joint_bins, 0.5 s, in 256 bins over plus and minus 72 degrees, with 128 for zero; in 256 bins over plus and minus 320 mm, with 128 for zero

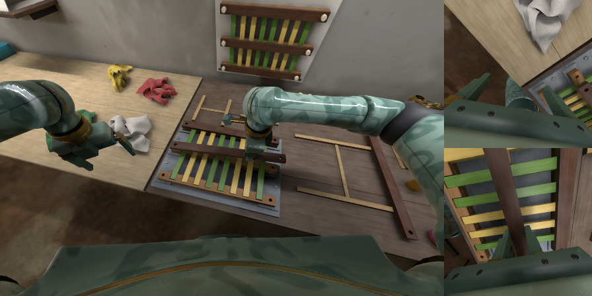R joints 81 33 -85 117 111 -113 41, 405 -105 87, 1 -1 -100, 98 -19 1, 29. L joints 66 74 -62 129 118 -114 113, 376 324 128, 0 0 -100, 39 -92 0, 110. Torso joints 297. Base. Camera 152 -2 519, 54 -2 -84, -3 -100 0

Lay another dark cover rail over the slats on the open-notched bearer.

126 124 126 126 123 130 135 44 128 128 128 128 128 128 128 255 128 128 128 128
